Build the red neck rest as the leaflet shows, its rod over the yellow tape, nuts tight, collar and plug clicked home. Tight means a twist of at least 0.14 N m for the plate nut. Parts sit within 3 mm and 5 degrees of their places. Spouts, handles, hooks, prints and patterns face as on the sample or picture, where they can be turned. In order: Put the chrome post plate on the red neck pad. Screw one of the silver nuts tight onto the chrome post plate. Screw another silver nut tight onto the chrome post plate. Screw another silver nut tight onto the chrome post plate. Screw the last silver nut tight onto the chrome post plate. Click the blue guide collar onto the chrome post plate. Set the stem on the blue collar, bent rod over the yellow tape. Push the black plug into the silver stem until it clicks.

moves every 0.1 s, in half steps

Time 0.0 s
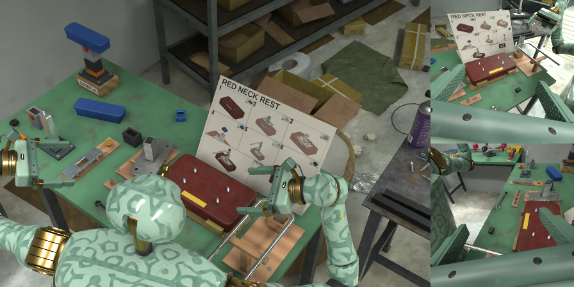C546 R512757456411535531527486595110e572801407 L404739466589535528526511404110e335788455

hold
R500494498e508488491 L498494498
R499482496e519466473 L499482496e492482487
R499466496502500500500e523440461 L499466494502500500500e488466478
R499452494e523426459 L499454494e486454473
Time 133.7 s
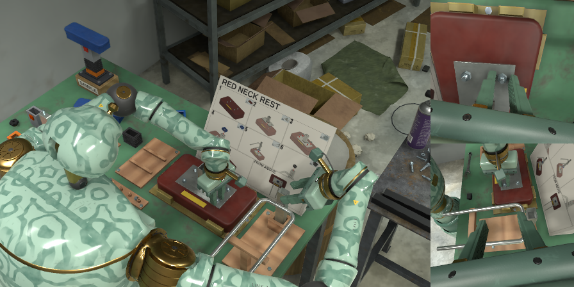C546 R540760457438567541554499584046e545747373 L494811490499600500433500426021e431727513

L498498500500386500500
L500500500500386500500
L500500500498384500500
L500500500500384500500e493518507
L498498500500384500500
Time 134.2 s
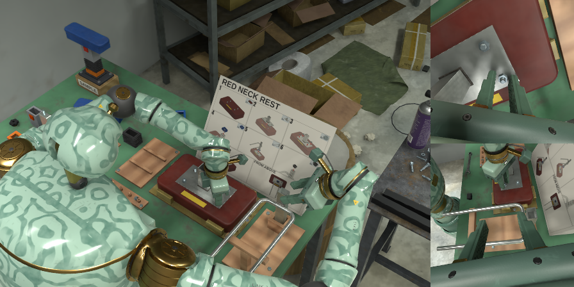C546 R540760457438567541554499584046e545747373 L494811490499600500530500405021e430730514

L498498500500384500500
L498498500500384500500
L500500498500386500500
L500500498500386500500
L498500500500384500500
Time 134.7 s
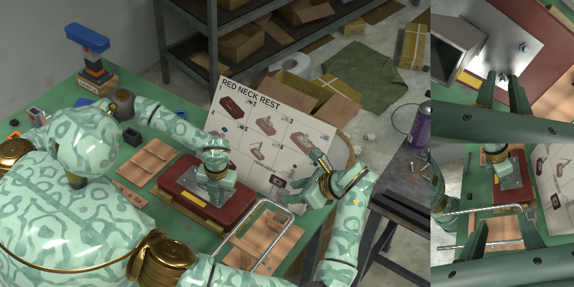C546 R540760457438567541554499584046e545747373 L494811490500600500595500468021e429734515

L498498500500384500500
L500498500500384500500
L500500500500396500500
L500500500498416500500
L498500500498444500500
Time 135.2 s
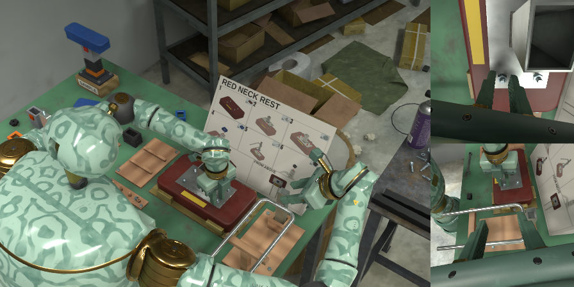C546 R540760457438567541554499584046e545747373 L494811490500600500575500566021e428738515

L498500500500474500500
hold
hold
L500498500500500500479
hold
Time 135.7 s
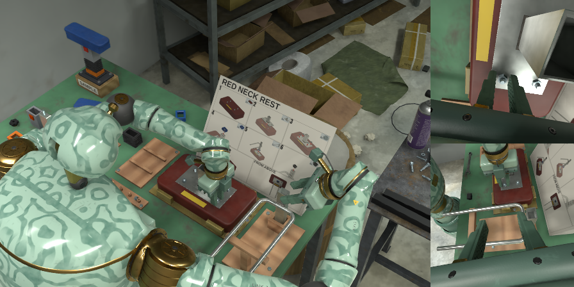C546 R540760457438567541554499584046e545747373 L494811490500600500566500575012e428738515

hold
hold
L498498500500526500500
L498498500500570500500
L498498500500602500500
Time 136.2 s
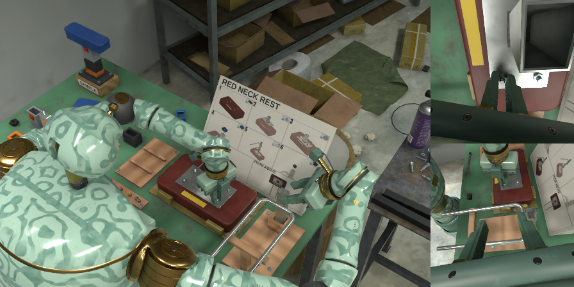C546 R540760457438567541554499584046e545747373 L494811490500600500587500550012e428737515

L498498498500612500500
L498498498502614498500
L498498498502616498500
L498498498500616500500
L498498498500616500500
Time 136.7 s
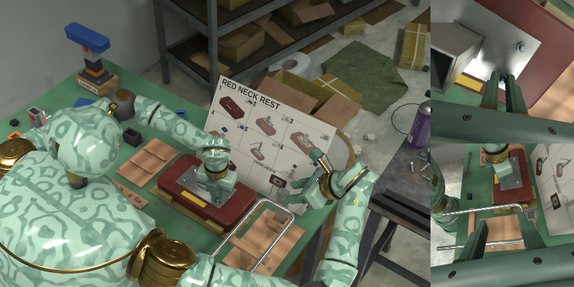C546 R540760457438567541554499584046e545747373 L494811490500600500587500451012e429733515

L498498498502616500500
L496498497502614500500
L496498497500614500500
L496498497500614500500
L496498499500616500500
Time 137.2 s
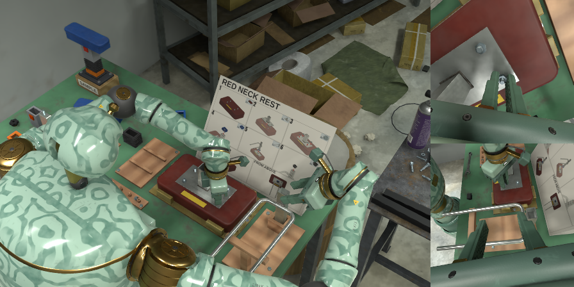C546 R540760457438567541554499584046e545747373 L494811490500600500502500400012e430730514

L496498499500616500500
L496498499502616500500
L496498499502614500500
L496498499500614500500
L496498499500616500500
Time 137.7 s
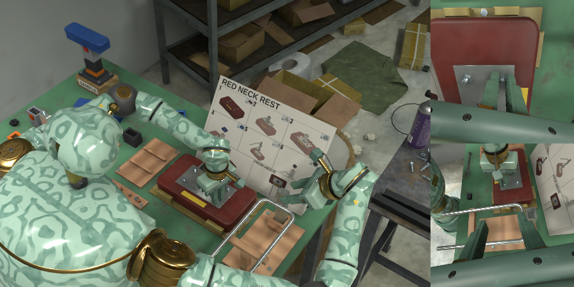C546 R540760457438567541554499584046e545747373 L494811490500600500415500447012e431727513

L498496500502616500500
L498496500502614498500
L498496500500600498500
L498496500500574500500
L498496500502544500500
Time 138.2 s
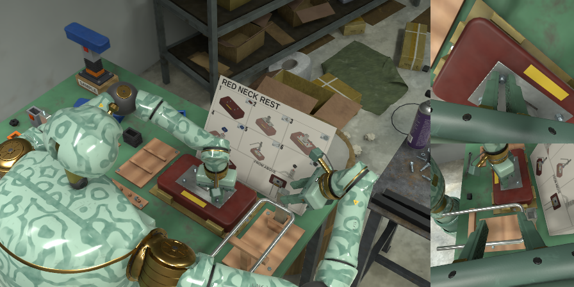C546 R540760457438567541554499584046e545747373 L494811490500600500404500527012e431726512

L498496500502522500500
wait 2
L498496500500502500500
hold
L498496500500502500512
hold
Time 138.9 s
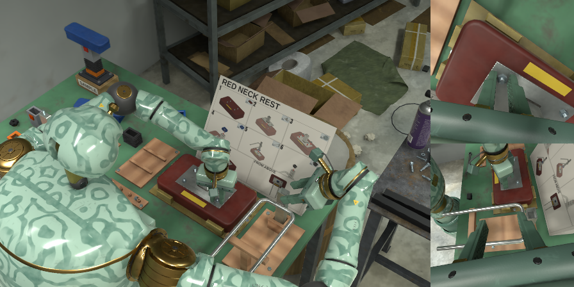C546 R540760457438567541554499584046e545747373 L494811490500600500405500532018e432726512

hold
hold
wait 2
L498500500500466500500
L498500500500436500500
L500498500500438500500
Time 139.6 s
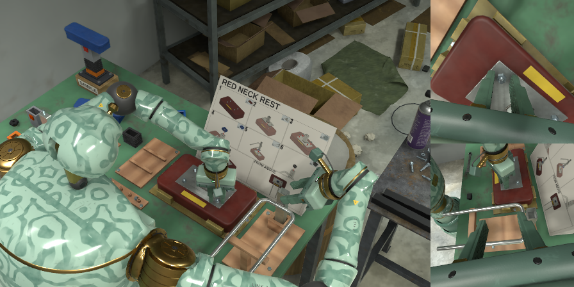C546 R540760457438567541554499584046e545747373 L493811490500600500402500518024e431726512

L500494498500458500500
L498480498502474500500
L494466497508482503500
L487468484513482506500
L473478469517476507500
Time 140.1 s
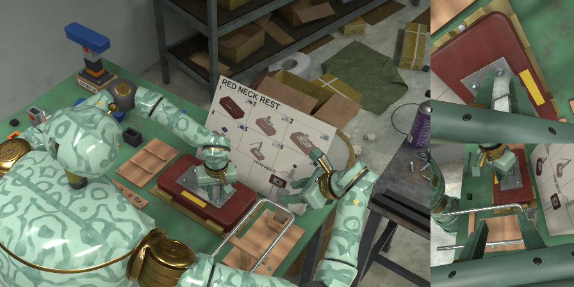C546 R540760457438567541554499584046e545747373 L492806489497600505401498484024e432721511

L446490473521472510500
L422496491523470510500
L402500514519474509500
L391500531517476509500
L388500538517476509500
